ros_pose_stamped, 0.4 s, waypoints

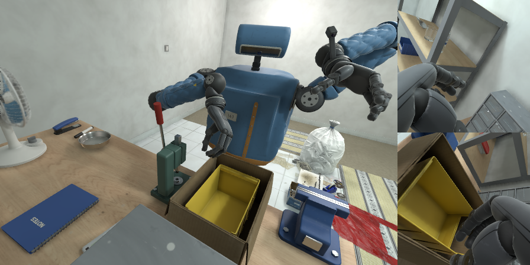R 496 19 1105, 48 -24 -85, 26 96 -13, 19, tips 17 29 123, 25 64 125, 6 64 124, -14 64 121. L 433 306 1331, 86 -26 -45, -29 -96 0, 96, tips 17 13 122, 29 -106 124, 6 -107 125, -18 -107 121. Camera 954 227 1426, -78 -43 -46, -51 86 7
right_pose: {position: {x: 0.4956, y: 0.0195, z: 1.1048}, orientation: {x: 0.111, y: 0.954, z: -0.096, w: 0.261}}
right_gripper: {position: 0.0188}
right_thumb: {thumb_x: 0.0172, thumb_y: 0.0290, thumb_z: 0.1234}
right_index: {index_x: 0.0251, index_y: 0.0645, index_z: 0.1248}
right_middle: {middle_x: 0.0056, middle_y: 0.0641, middle_z: 0.1243}
right_ring: {ring_x: -0.0141, ring_y: 0.0644, ring_z: 0.1212}
left_pose: {position: {x: 0.4334, y: 0.3059, z: 1.3305}, orientation: {x: 0.841, y: -0.123, z: 0.521, w: 0.077}}
left_gripper: {position: 0.0960}
left_thumb: {thumb_x: 0.0168, thumb_y: 0.0126, thumb_z: 0.1220}
left_index: {index_x: 0.0291, index_y: -0.1059, index_z: 0.1235}
left_middle: {middle_x: 0.0056, middle_y: -0.1069, middle_z: 0.1246}
left_ring: {ring_x: -0.0180, ring_y: -0.1070, ring_z: 0.1210}

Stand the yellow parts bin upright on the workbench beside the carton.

right_pose: {position: {x: 0.4997, y: 0.0359, z: 1.0808}, orientation: {x: 0.049, y: 0.947, z: -0.166, w: 0.270}}
right_gripper: {position: 0.0186}
right_thumb: {thumb_x: 0.0171, thumb_y: 0.0292, thumb_z: 0.1231}
right_index: {index_x: 0.0250, index_y: 0.0643, index_z: 0.1244}
right_middle: {middle_x: 0.0056, middle_y: 0.0643, middle_z: 0.1243}
right_ring: {ring_x: -0.0141, ring_y: 0.0652, ring_z: 0.1213}
left_pose: {position: {x: 0.4333, y: 0.3053, z: 1.3304}, orientation: {x: 0.841, y: -0.123, z: 0.521, w: 0.077}}
